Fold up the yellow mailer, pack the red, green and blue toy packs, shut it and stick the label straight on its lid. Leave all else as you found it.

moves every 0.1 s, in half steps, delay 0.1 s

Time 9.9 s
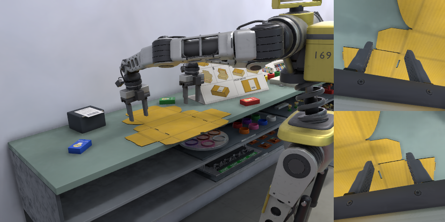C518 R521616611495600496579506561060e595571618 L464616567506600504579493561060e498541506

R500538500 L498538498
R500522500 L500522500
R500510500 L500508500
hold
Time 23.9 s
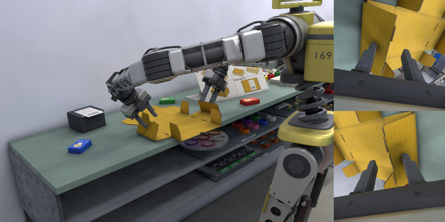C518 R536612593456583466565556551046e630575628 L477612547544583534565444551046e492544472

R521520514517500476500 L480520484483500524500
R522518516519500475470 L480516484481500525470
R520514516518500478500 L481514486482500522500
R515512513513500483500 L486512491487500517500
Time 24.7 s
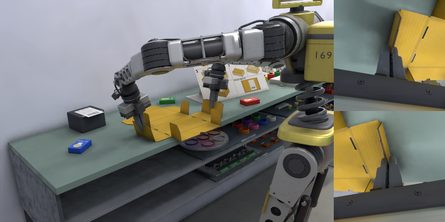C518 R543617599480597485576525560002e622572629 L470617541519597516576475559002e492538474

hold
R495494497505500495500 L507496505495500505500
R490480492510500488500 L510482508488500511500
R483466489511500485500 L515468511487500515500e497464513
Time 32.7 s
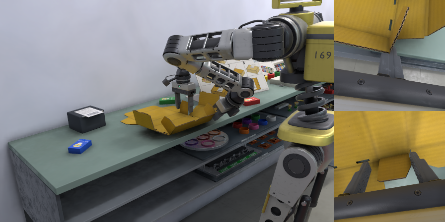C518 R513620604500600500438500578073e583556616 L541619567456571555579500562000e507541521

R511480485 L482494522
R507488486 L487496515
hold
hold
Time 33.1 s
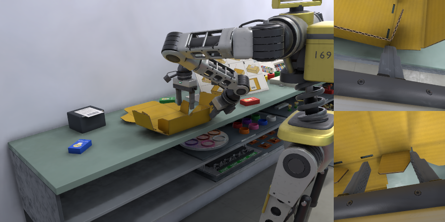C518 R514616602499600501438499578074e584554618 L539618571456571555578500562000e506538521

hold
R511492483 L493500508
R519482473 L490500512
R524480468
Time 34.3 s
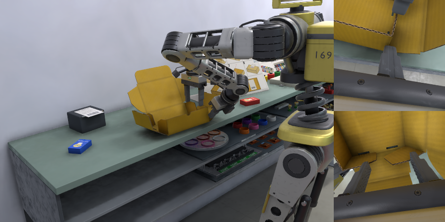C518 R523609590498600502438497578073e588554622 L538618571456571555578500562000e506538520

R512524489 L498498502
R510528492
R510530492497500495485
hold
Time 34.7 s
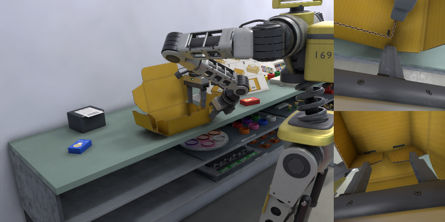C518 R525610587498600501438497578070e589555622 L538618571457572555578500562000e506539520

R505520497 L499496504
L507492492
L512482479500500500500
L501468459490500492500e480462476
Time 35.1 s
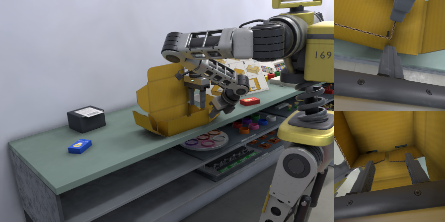C518 R526611586499600501438498578056e589555622 L539617570456571555578500562000e506538520

Re500508498 L480454445480500484500e463428444
L462446439473500481500e454412412
L450446437473500479500e462406391
L432454439478500482500
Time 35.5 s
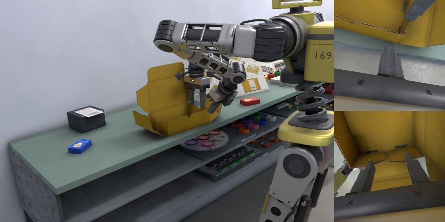C518 R526611586499600501438499578056e589555622 L535608559463581546578501562000e499526509

L415466438483500485540e476452352
L406476443488500490540e479504337
L400484446492500493540e492532340
L396486445493500495516e508536357
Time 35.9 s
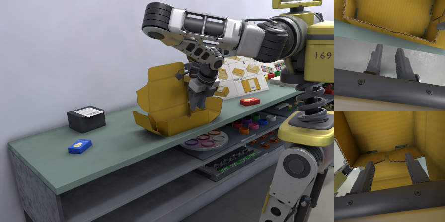C518 R526611586499600501438499578056e589555622 L518600546473590535578500562038e494516478

L396486445493500495500e521526379
L396488447493500495500e526526402
L397488449493500497500
L395492459493500497500
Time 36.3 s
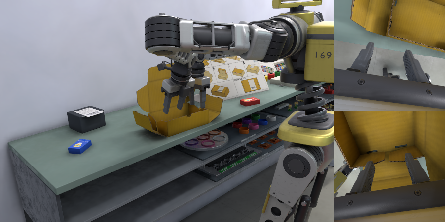C518 R526611586499600501438499578056e589555622 L496597534477592531578499562054e497523450

L395498476493500497500
L397506496493500497500
L401514513
L403518525498502498500
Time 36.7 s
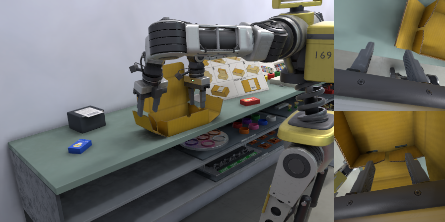C518 R526611586499600501438499578056e589555622 L474596528479594526578500562054e499524446

L407520526e478504560
L422516525498500500500e483502555
L441512519
L468508511498500500500
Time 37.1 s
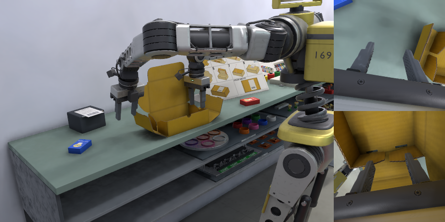C518 R526611586499600501438499578056e589555622 L455600533481595525578499562054e495525458

L488504503
L498500500
hold
L498504502
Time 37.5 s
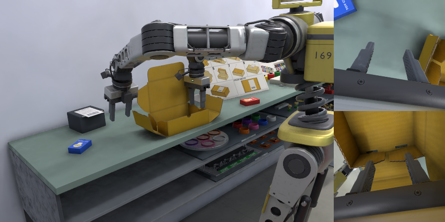C518 R526611586499600501438499578056e589555622 L450600534481595524579500562054e494526461

L493520508500502500500
L488536513500506500500
L487544515500506500500
L489542517500506500500
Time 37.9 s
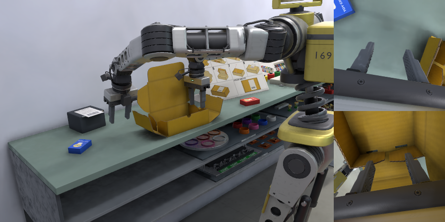C518 R526611586499600501438499578056e589555622 L449604536481595525580500560054e493528463

L516528527502504502500
L541510536507502505505e499492506
L549492539508500507500
L546480535507500505510
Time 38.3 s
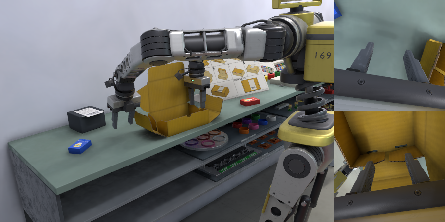C518 R526611586499600501438499578056e589555622 L452610541481594528582500558059e492530467

L542472534507500505500
L540470534507500505505
L540472534510500506500
L540478534512500508500
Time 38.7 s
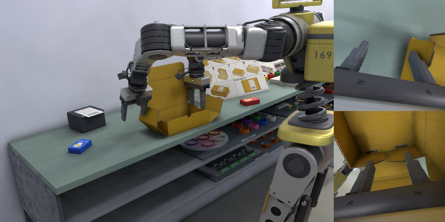C518 R526611586499600501438499578056e589555622 L462604549476592533581500558074e493526467

L538484535512500508500e501488504
L536492533512500508500
L533502532511500506500
L531512528511500506500
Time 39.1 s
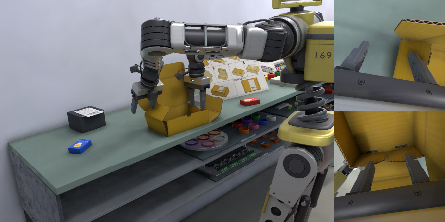C518 R526611586499600501438499578056e589555622 L471601556471587540581500558074e493525468

L525520523510500506500
L518526519508500507500
L511532514507500505500
L506534511507500505500
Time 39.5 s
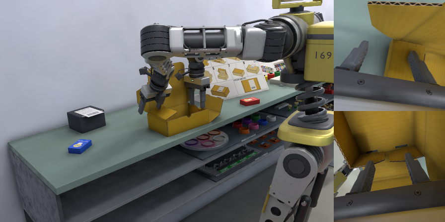C518 R526611586499600501438499578056e589555622 L476604561466582546581500558074e492529470

L501530506507502505500
L499526504505502505482
L496522501505500505500
L496518501505500503476
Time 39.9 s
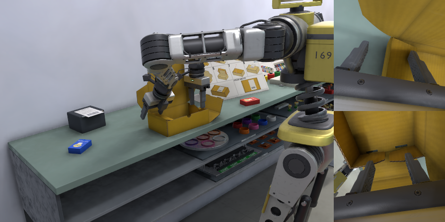C518 R526611586499600501438499578056e589555622 L477610562464578551582500558060e492535470

L496522501
L492532493496496501496e500510508
L492540493e499510515
L494548493492498500495
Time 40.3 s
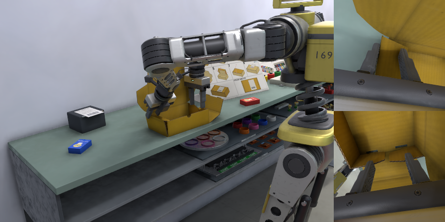C518 R526611586498600501438498578056e589555622 L478610564463575555582498557036e492537470

L494556493
L496566493489498498484
L494568493
L492566490488498501466
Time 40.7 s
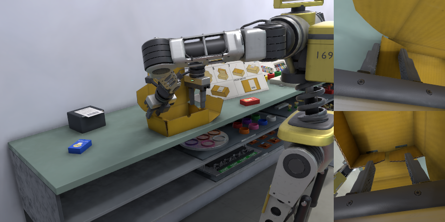C518 R526611586498600501438498578055e589555622 L479611564463573557582497557034e492538470

hold
hold
hold
hold
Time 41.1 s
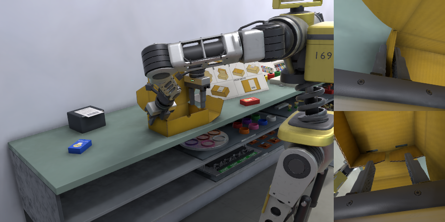C518 R526611586499600501438499578055e589555622 L478618563462575554582500558012e492541472

hold
hold
hold
hold
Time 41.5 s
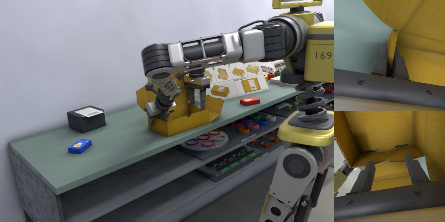C518 R526611586499600501438499578055e589555622 L478618563462576554582500558010e492541472

hold
hold
hold
hold
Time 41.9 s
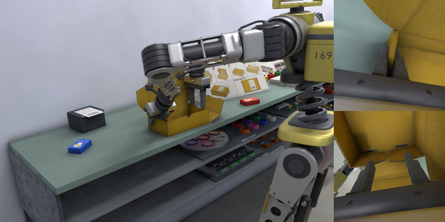C518 R526611586499600501438499578055e589555622 L477618563462576553582500558009e492541472

hold
hold
hold
hold
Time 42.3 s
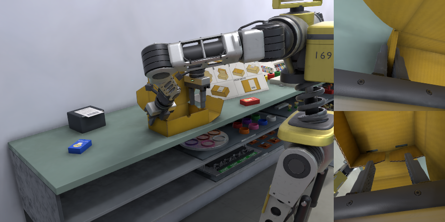C518 R526611586499600501438499578055e589555622 L477618563462576553582500558009e492541472

hold
hold
L502514500
L502522500
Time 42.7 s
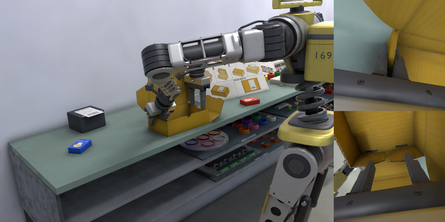C518 R526611586499600501438499578055e589555622 L477618563462576553582500558008e492541472

L502528500
L500534498
hold
L500534498
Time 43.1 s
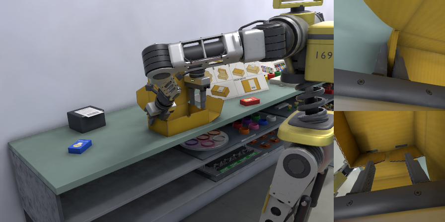C518 R526611586499600501438498578055e589555622 L477619563462575553582500558009e492541472

hold
hold
L500536498495500497506
L500538498
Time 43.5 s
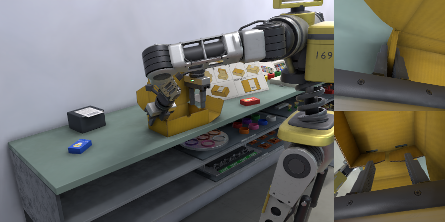C518 R526611586498600501438498578055e589555622 L477619563461575554582500558008e492542472

L500540498497500497506
L500532498497500497500
L498534498
L497538497
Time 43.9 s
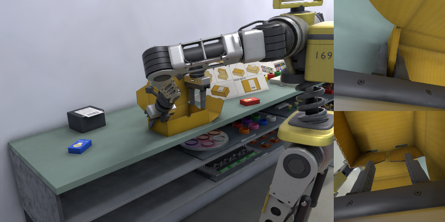C518 R526611586498600501438498578055e589555622 L477621563462576553581500558009e492543473

L495538497
R504516499 L495540497
R506494499499508496500 L495536497502500502506
R507464496499520496500
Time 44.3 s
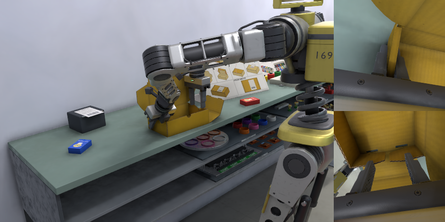C518 R526611586498600501438499578055e589555622 L477622563463577552581500558009e492542474

R506430499500532500500
R511416504500542502500
R520440516501550504500e522472524
R528472527499558506500
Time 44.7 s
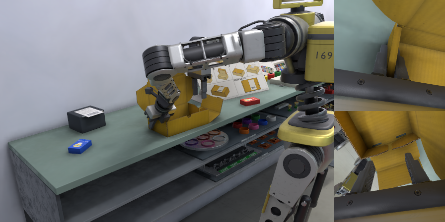C518 R529597586499600501457499590056e590551624 L477622563463577552581500558009e492542473

R531492532502562508500
R532498534502562508500
R532500536502560508500
R534500536502560508500
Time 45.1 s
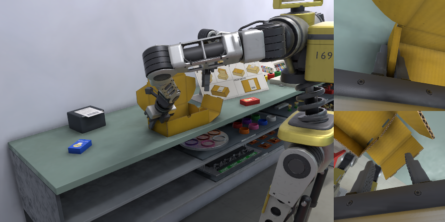C518 R536593592493600504501496600056e599550630 L477622563463577552581500558009e492542473

R534500536502562508500
R534500536502562510500
R534498536502562510500
R535500538502560510500
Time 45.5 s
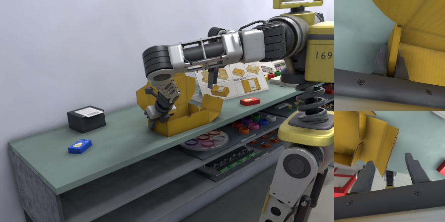C518 R545592599488599509545497589056e609552634 L477622563463577552581500558009e492542473

R534512544504558509500
R531526551509552512500
R523538548511532512500e550508506
R510544539512510510500e542508503
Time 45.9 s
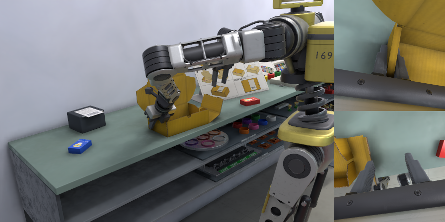C518 R553594608485597519579500562056e620553637 L477622563463577552581500558009e492542473

R501532522e523504501
R498512509
hold
hold
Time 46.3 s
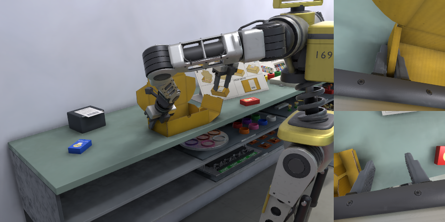C518 R555600614482595525581500558056e626554637 L477622563463577552581500558009e492542473

hold
hold
R494504501
R490506502
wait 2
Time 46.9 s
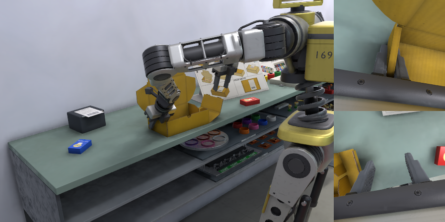C518 R554600614482595525581500558056e626554637 L477622563463577552581500558009e492542473

hold
R496540499 L495528497502500502490
R491570496502500500500 L495520497
R471554482505500503500 L495518497
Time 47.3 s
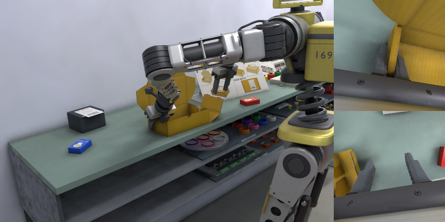C518 R554606613482595525581500558056e626556637 L477622563463577552581500558009e492542473

R452518469505500505504
R445494465507500505500
R448480468507500505512
R451474472507500505500e442494486
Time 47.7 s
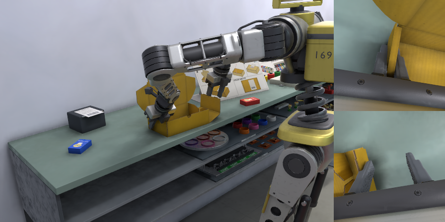C518 R545609607479593529581500558069e616561633 L477622563463577552581500558009e492542473

R453470473508500507504
R453474473510500506500
R451478474510500508500
R452486476512500508500
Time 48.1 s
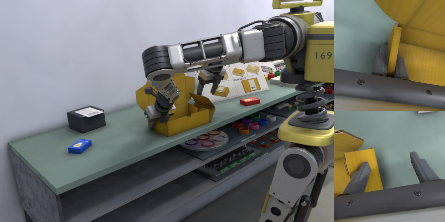C518 R535603601475590535581500558074e604560629 L477622563463577551581500558009e492542473

R456494477512500508500
R458502478510500508500
R463510481510500508500
R468520484510500506500
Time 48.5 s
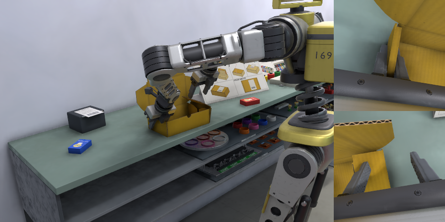C518 R526601596470585543581500558074e594560624 L477622563463577552581500558009e492542473

R475528487508500507500
R482534494508500507500e489508486
R487534497507500505500
R492530500507500505500
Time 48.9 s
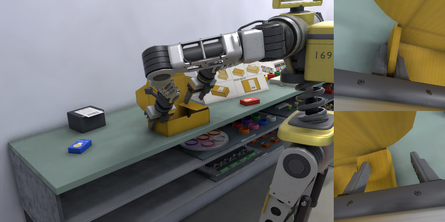C518 R521607593466580548582500558074e590562619 L477622563463578551581500558009e492542473

R494528501507500505482
R497524503505500503500
R497518503504500501463
R501520504
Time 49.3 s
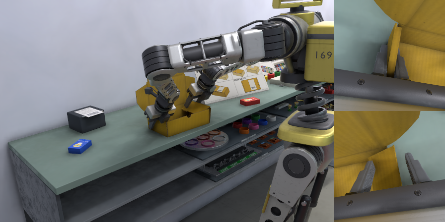C518 R520611593461577552581502558044e590565618 L477622563463578551581500558009e492542473

R506530507501500496496
R506538507
R503548505500502492494
R503556505
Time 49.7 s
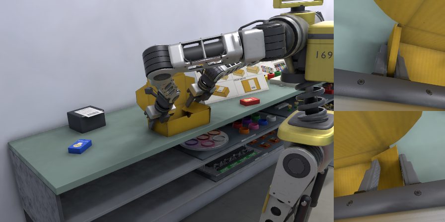C518 R519611593458574553581504558036e590565617 L477622563463578551581500558009e492542474

R506560507499500486485
R501532506
R503518505501502494479
R503512505499502496500
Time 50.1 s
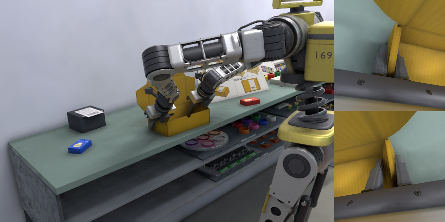C518 R519618593462576553581501558018e590568616 L477622563464578552581500558009e492542473

hold
R498508502500500498500
hold
hold
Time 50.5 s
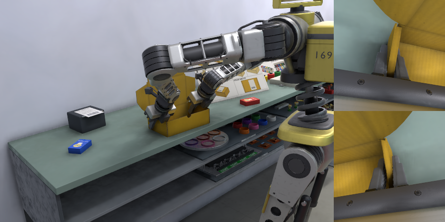C518 R520619593462576553581500558012e590568616 L477622563463578551581500558009e492542473

hold
hold
hold
hold
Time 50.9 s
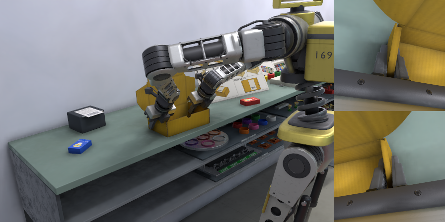C518 R520619593462576553581500558010e590568616 L477622563463578551581500558009e492542473

hold
hold
hold
R496504499
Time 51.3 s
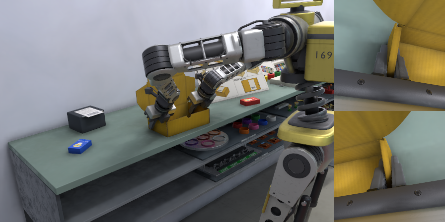C518 R520619593462576553581500558009e590568616 L477622563463578551581500558009e492542473

hold
hold
hold
hold
